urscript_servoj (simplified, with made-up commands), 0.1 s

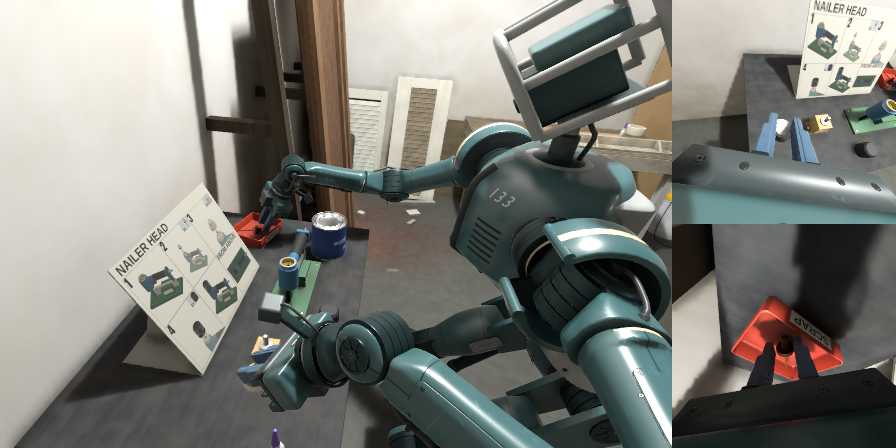R joints 47 35 -34 75 -138 79 163, 626 -324 665, 43 0 -90, -52 82 -24, 26. L joints 108 89 -105 130 -108 46 27, 461 299 840, 71 -28 -65, -37 -93 0, 20. Torso joints 185. Base. Camera 340 617 1271, 6 -85 -52, -99 -11 5
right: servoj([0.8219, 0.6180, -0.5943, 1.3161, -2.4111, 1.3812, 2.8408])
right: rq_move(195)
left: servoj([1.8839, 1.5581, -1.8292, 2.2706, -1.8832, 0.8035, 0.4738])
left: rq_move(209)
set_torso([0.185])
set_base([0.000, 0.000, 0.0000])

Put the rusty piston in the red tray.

right: servoj([0.8216, 0.6192, -0.5941, 1.3177, -2.4109, 1.3820, 2.8413])
left: rq_move(223)
